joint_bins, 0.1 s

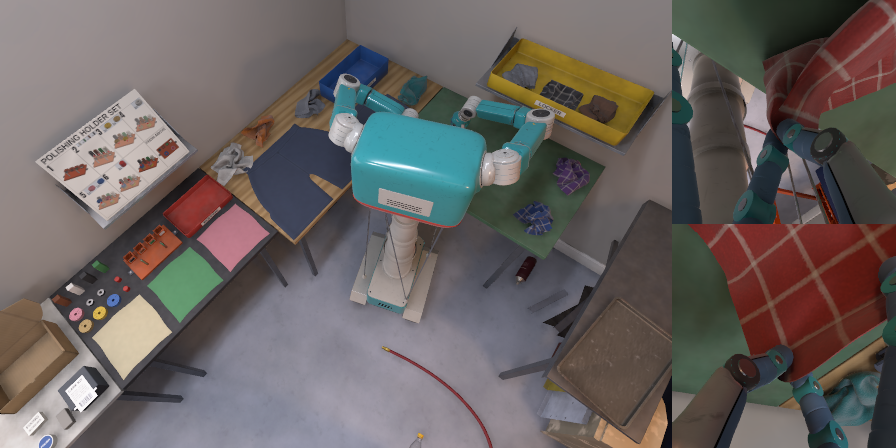R joints 70 36 -86 89 65 -54 15, 509 -93 934, 27 21 -94, 45 83 32, 0, tips 0 -2 124, 75 0 122, 0 9 126, -75 0 122. L joints 68 35 -91 116 -114 57 77, 300 34 932, -5 -30 -95, 93 -36 7, 0, tips 0 3 124, 83 0 119, 0 -5 127, -83 0 119. Torso joints 579. Base. Camera -792 -85 2350, 40 22 -89, 35 -93 -8

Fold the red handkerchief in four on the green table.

127 122 128 121 127 131 125 0 128 128 128 128 128 128 128 128 128 128 128 128 127 130 126 127 127 127 125 0 128 128 128 128 128 128 128 128 128 128 128 128 128 128 128 128
